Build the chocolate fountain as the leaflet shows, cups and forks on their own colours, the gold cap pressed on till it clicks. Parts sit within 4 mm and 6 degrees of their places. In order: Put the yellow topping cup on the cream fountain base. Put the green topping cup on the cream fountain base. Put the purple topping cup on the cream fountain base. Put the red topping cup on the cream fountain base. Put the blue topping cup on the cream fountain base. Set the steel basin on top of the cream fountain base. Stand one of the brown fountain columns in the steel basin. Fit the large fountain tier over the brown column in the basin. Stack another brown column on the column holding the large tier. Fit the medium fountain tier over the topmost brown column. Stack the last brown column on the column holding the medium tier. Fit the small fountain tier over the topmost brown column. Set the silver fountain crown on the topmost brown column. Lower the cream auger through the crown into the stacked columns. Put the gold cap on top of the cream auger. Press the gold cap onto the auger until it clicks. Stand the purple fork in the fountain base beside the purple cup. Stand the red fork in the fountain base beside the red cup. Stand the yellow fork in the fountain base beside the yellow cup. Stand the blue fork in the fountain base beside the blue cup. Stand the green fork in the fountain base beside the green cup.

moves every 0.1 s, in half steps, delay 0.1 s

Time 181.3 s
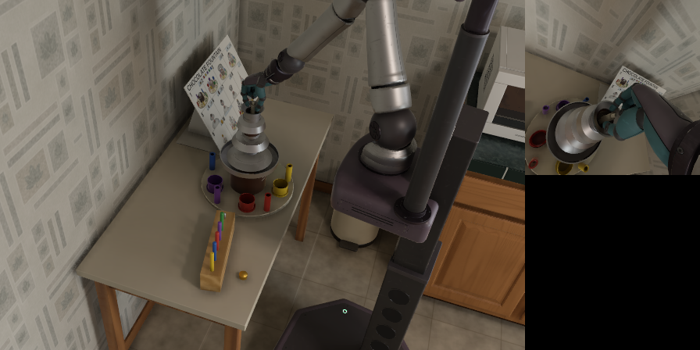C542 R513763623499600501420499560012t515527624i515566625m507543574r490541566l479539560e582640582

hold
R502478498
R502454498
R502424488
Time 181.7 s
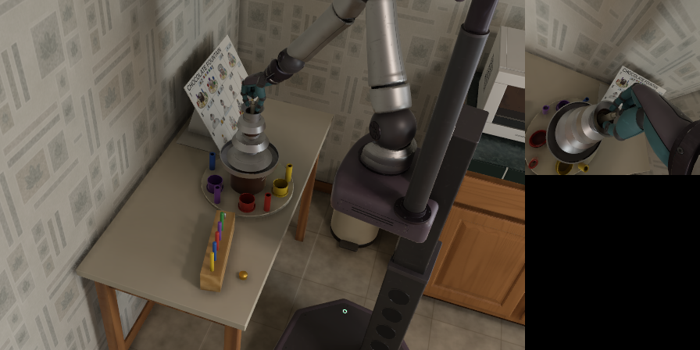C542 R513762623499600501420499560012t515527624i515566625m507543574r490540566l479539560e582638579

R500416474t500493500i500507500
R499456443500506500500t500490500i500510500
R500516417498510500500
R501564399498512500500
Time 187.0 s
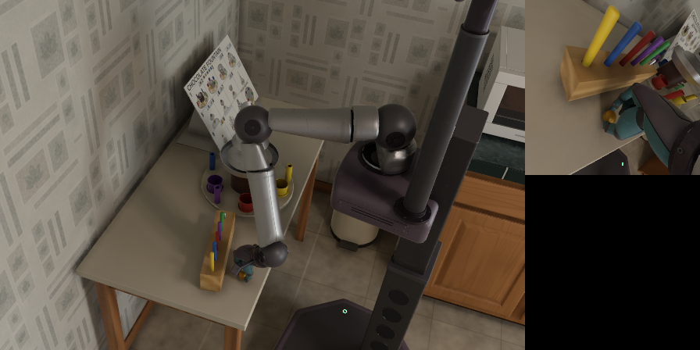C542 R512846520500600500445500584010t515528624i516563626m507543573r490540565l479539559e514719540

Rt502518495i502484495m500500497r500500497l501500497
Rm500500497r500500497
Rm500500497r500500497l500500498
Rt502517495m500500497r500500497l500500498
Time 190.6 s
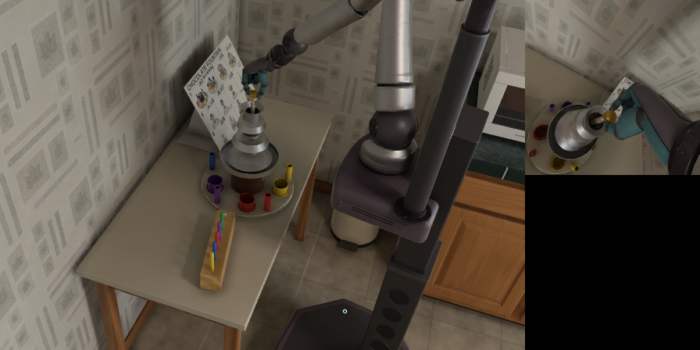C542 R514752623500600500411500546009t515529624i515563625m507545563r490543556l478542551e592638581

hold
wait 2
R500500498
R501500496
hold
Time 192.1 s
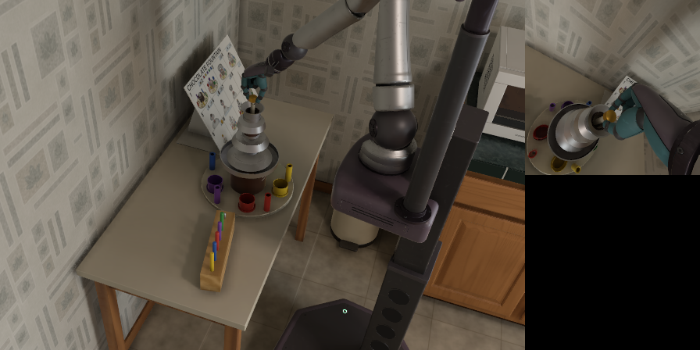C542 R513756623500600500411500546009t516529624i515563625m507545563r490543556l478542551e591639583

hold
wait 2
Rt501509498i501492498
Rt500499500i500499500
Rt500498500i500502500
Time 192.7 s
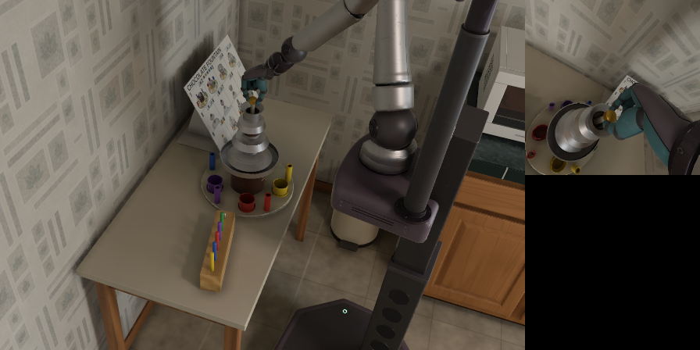C542 R513757623499600501411499546010t516529624i515563625m507545563r490543556l478542551e590640584

Rt500496500i500504500
Rt500494500i500508500m500500502r500499502l500499501
Rm500499505r500497503l501497503
Rt499497500m500498507r500499505l501498505
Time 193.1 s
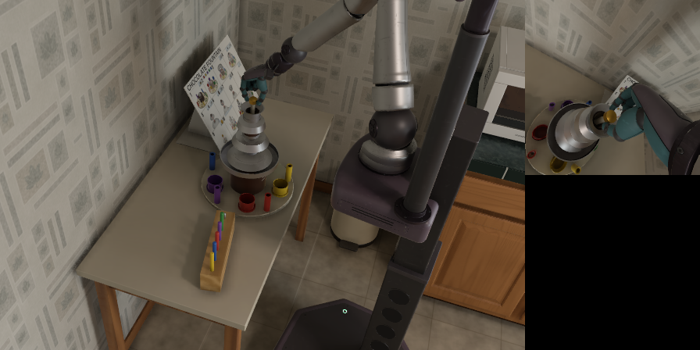C542 R513758623500600500411499546018t516523624i515569626m507544564r490542557l478541551e590640584

Rt499500500i500501500m499499507r500499504
Rm499500506l500500502
Rr500500502l500501503
Rr500500502
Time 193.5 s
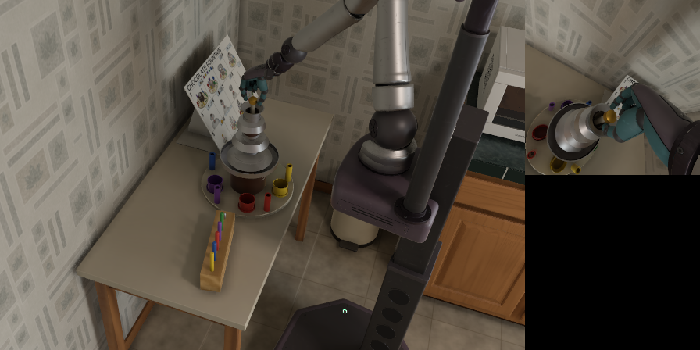C542 R513758623500600500411499546020t515522624i515572626m506543572r490541561l478539556e590640584

Rr500500502
Rr500500502l500500502
Rr500500502
R502492498r500500502
R502480498m500500501l501499501
R502468498r500499501
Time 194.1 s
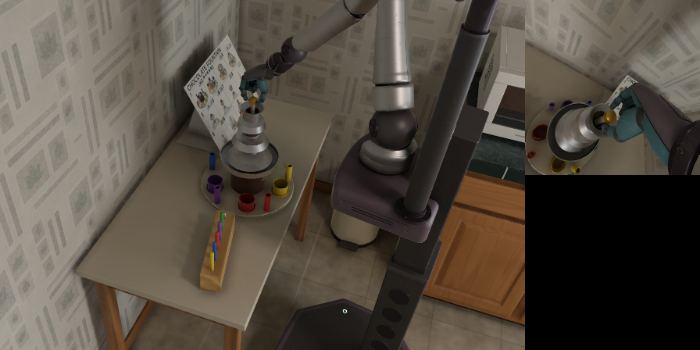C542 R513757623500600500411499546020t515522624i515572626m506543573r490541565l478540559e591639583

R502462500
R504468501498500500500
hold
R502492500
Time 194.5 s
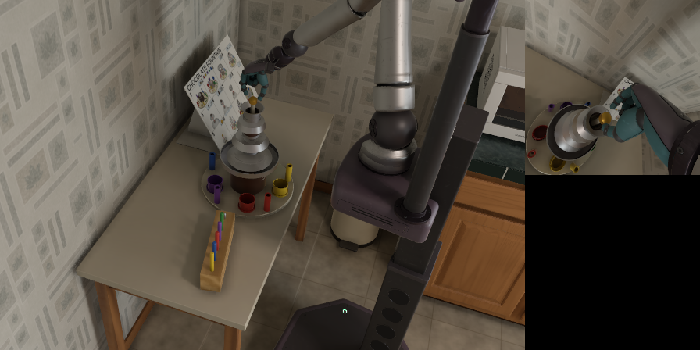C542 R513752623499600500411499546020t515522624i515572626m506543574r490540566l479539560e592637580

hold
Rt500505500i500494500
hold
Rt500505500i500494500
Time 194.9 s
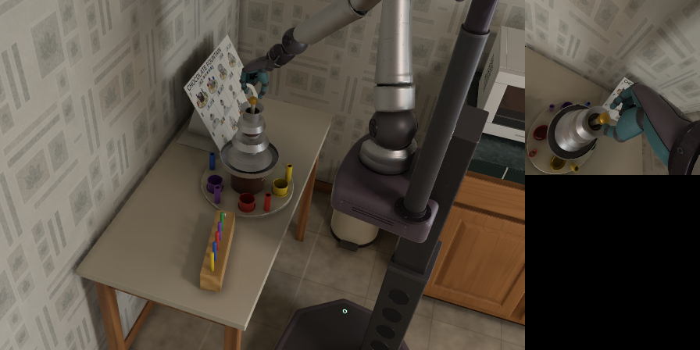C542 R513751623500600500411500546019t515523624i515571626m506543574r490540566l479539560e592637580

Rt500504500i500494500
Rt500504500i500494500
Rt500504500i500494500
Rt500504500i501493500
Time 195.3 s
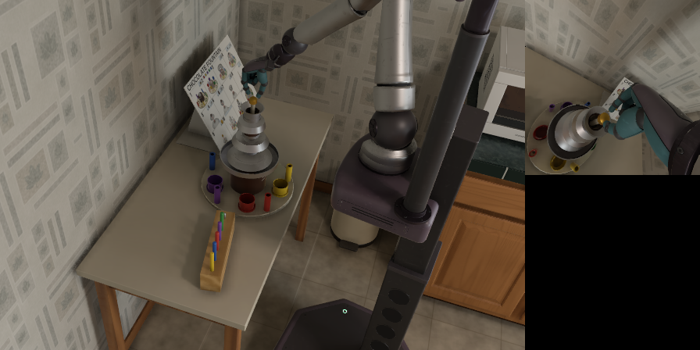C542 R513751623500600500411500546009t515529624i515563626m506543574r490540566l479539560e592637580

Rt500504500i501494500
Rt500504500i501493500
Rt500504500i501493499
Rt499505500
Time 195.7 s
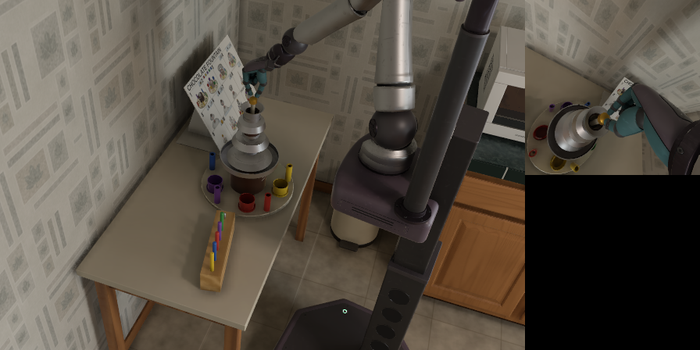C542 R513751623500600500411500546001t515534624i516556626m506543574r490540566l479539560e592637580

Rt499505500i500497499
R502502498t500505500
R504510499t500505500
R505516497t501506498i501495498l500500499
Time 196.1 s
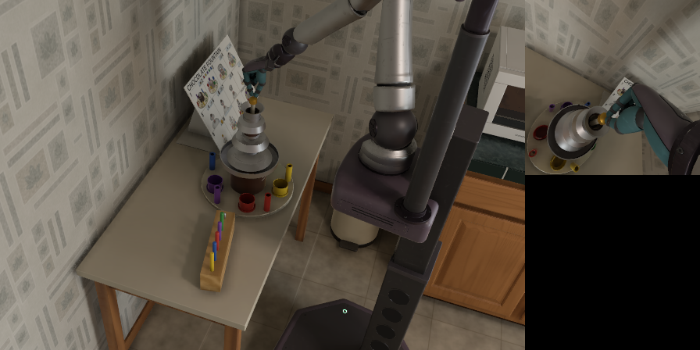C542 R513751623500600500411500546000t515538625i517551625m506543574r490540566l479539560e592637580

R505520497t501510496i502490496m500500497r500500497l500500497
R505522497t501508497i502491497
R505528495m500500497r500500497
R505530495m500500498r500501498l500501499
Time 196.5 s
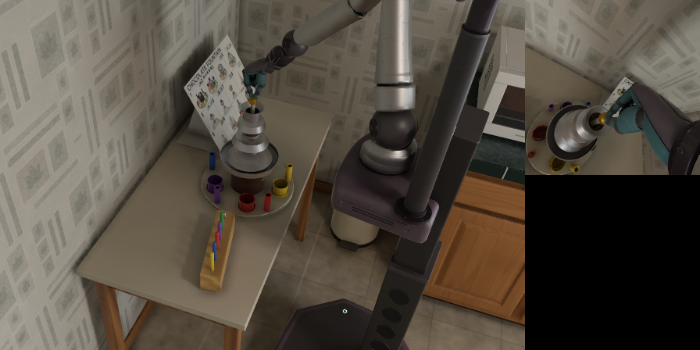C542 R513753623499600500411499546000t515539624i517552625m506543572r490540564l479539558e592638581

R505530495r500501499
hold
hold
R505520497r500500501
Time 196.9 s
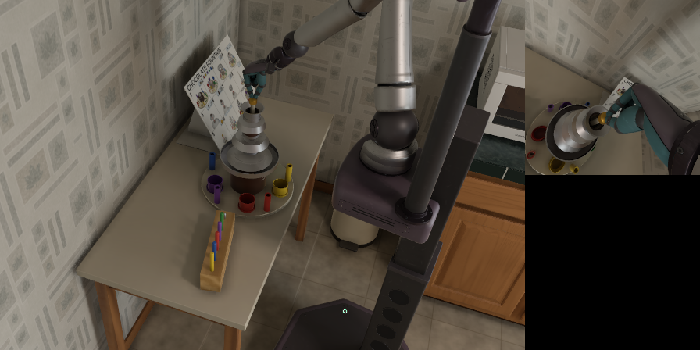C542 R513753623499600501411498546000t515539625i517551626m506543570r490541562l478540557e592638582

R503508496
R502498498
R500488498
Rt500502498i499499499m500500501
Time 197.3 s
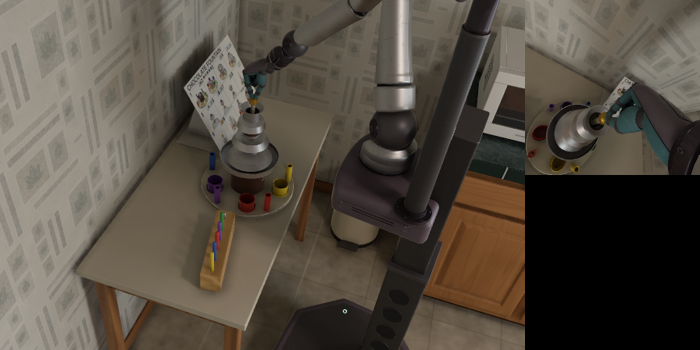C542 R514753623499600500411500546000t515539625i517551626m506543570r490541563l478540557e592638581

R502488498t500491500i498511501m500500503r500500502l500500501
R502494498t500483500i497521500m500500504l500499503
Rt500484501i498519500m500500502
Rm500500501r500500502
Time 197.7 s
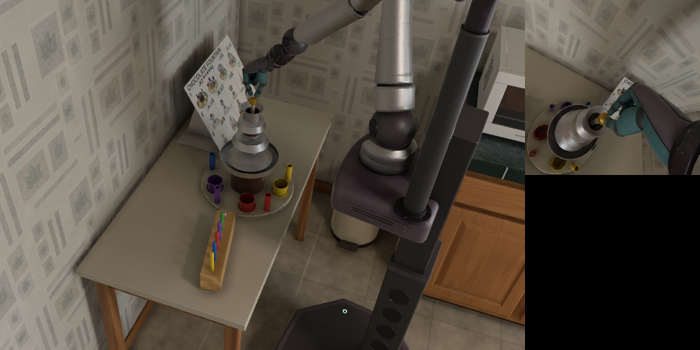C542 R513751623500600500411500546003t515533624i516559626m506543573r490541564l478540558e593637580

Rt500496500i500504500
hold
hold
hold
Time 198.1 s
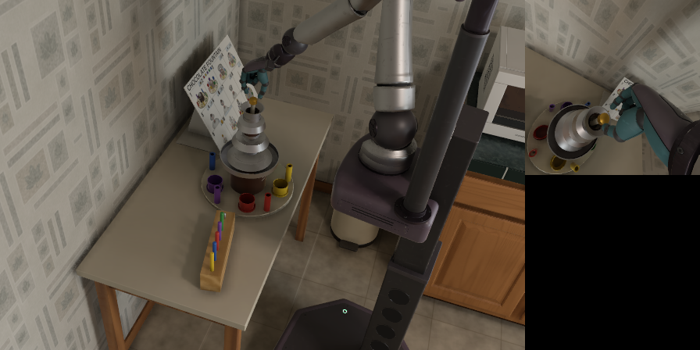C542 R513751623500600500411500546019t515523624i515571626m506543574r490540566l478539560e592637580

R502500498
R502512498
R502524498
R502532498
R502530498
R503522496
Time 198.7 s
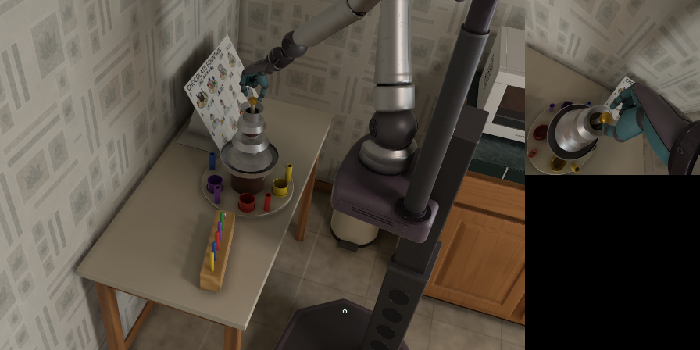C542 R513754623500600500411500546019t515523624i515571626m506543574r490540566l478539560e591639582

R502512498
hold
hold
hold
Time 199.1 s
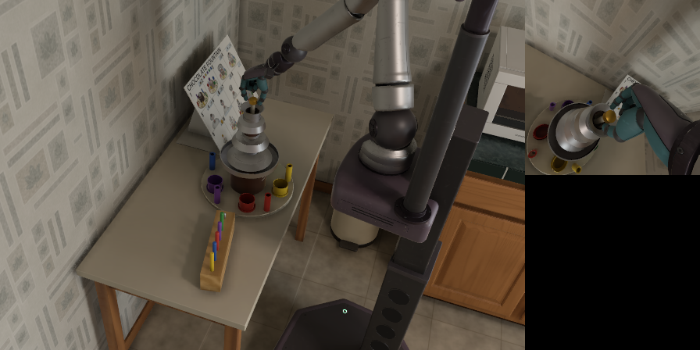C542 R513758623500600500411500546019t515523624i515571626m506543574r490540566l478539560e591640584

Rt500506500i500495500
hold
Rt500506500i500494500
Rt500505500i500494500
Rt500504500i500494500
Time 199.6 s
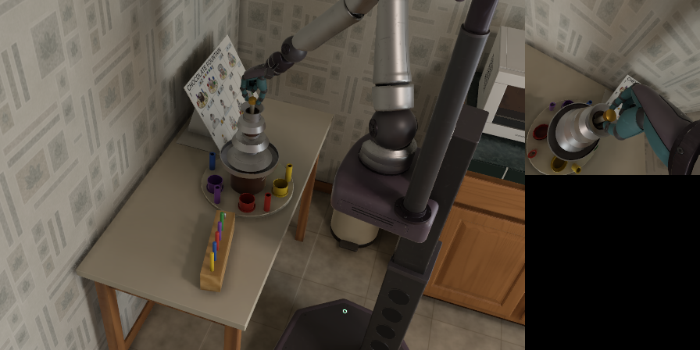C542 R513758623500600500411500546011t515528624i515566626m506543574r490540566l478539560e591640584

Rt500502499i500496499
Rt501508497i501492497m500500498r500500498l501500498
Rt501514496i502487496m500500497r500500497
R502494498t501515496i502487496m500500497l501501497
R503486496i502487496m500500497r500500497
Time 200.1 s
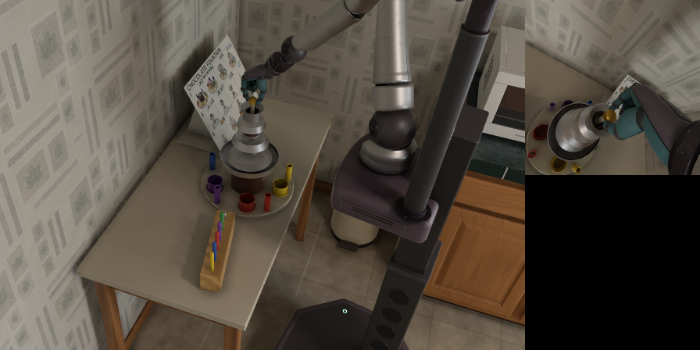C542 R513758623500600500411500546009t515529624i515564625m506543572r490540565l479539558e590640584

R502480498i502486496m500500497r500500497l501500497
R502476498m500500497l500500498
R502480498m500500497r500500497l500500498
Rm500500497l500500498
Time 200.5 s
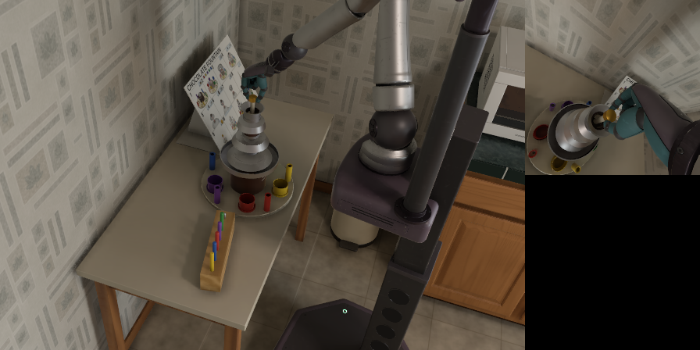C542 R513755623500600500411500546009t515530624i515563625m506543569r491540561l479539555e591639583

R502494498m500500497r499500497l500501498
hold
Rm500501497r500501498l500501498
hold
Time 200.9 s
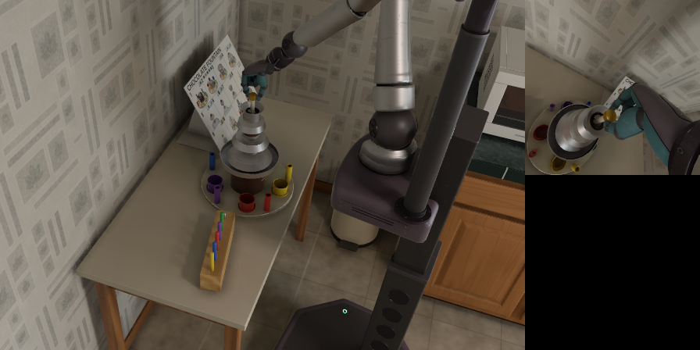C542 R513754623500600500411500546009t515530624i515563625m506544565r490540558l479540553e592638582

R502502498
R502510498t502514496m500501499r499501499l500501499
R502516498
R502520498
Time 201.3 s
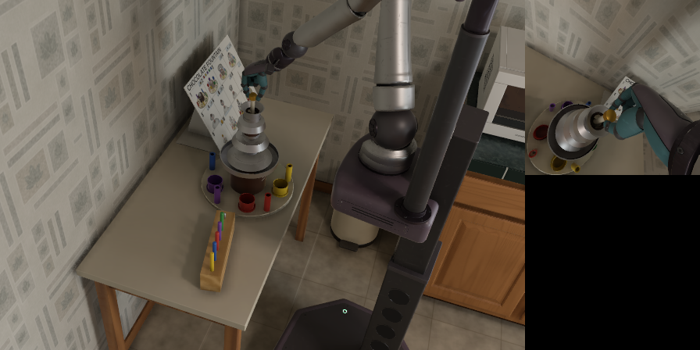C542 R513754623500600500411500546009t515530624i515563625m506545563r490541557l478541551e592638582

R502516500r500501499
R502510498
R502504498t501507498i501493498
Rt499500500i500499500r500499500
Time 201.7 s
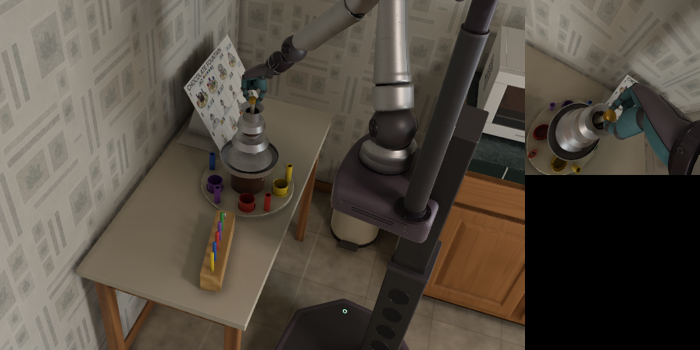C542 R513757623500600500411500546010t515530624i515563625m506545562r490542556l478542551e591640584

Rt500498500i500502500
Rt500496500i500504500
Rt500494500i500507500m500500502r500499502l500499501
Rt500494500m500498507r500499503l501497503
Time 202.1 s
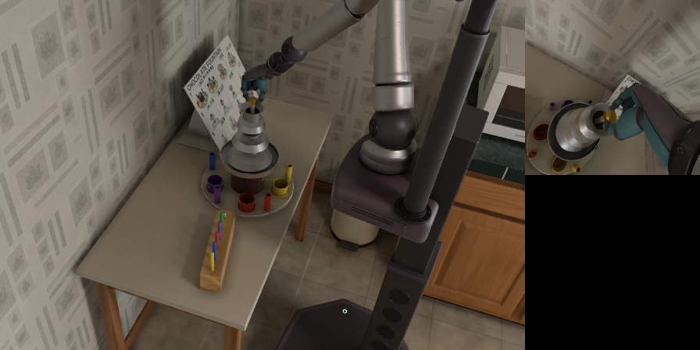C542 R514758623500600500411500546014t515527624i515566626m506545562r490541556l478542551e591640584

Rt500497500m500498507r500499507l501498505
Rm500499508l500499503
Rm500500505r500500505l500500502
Rm500500502r500501503l500500502
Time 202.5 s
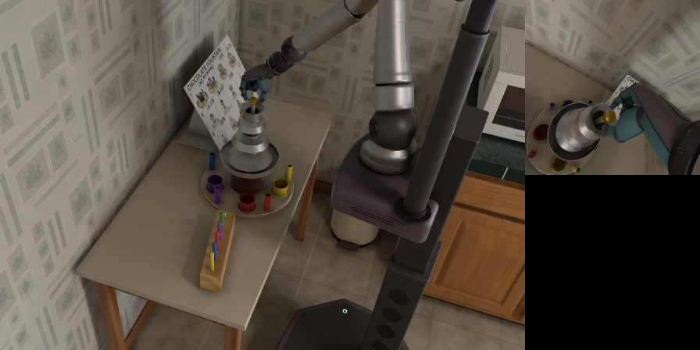C542 R513758623500600500411500546020t515522624i515572626m506543570r490540562l479539555e591640584

Rm500500502r500500502
Rr500500502
Rl500500502
hold
R502488498
R502468498l501500501
